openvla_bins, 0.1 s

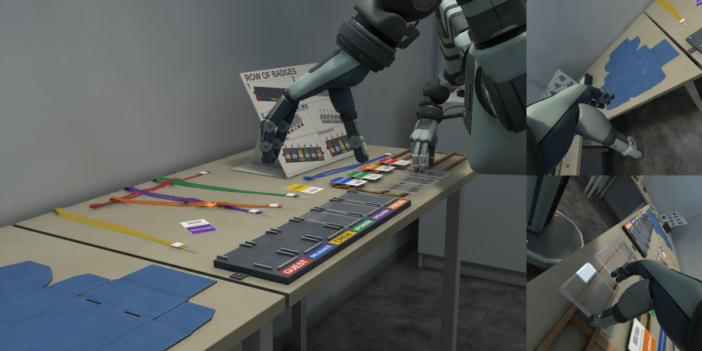R 414 -27 1716, 2 97 23, -56 21 -81, 69, tips 12 -2 105, 20 79 106, 5 80 105, -9 34 56. L 59 -25 746, 2 97 24, 98 3 -20, 81, tips 13 10 103, 18 -89 104, 3 -90 105, -11 -90 102. Base. Camera 427, -2 -97 -24

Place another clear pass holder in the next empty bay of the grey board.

128 130 129 128 128 128 219 128 128 128 128 128 128 128 128 128 128 128 128 128 128 128 128 128 128 255 128 128 128 128 128 128 128 128 128 128 128 128 128 128 128
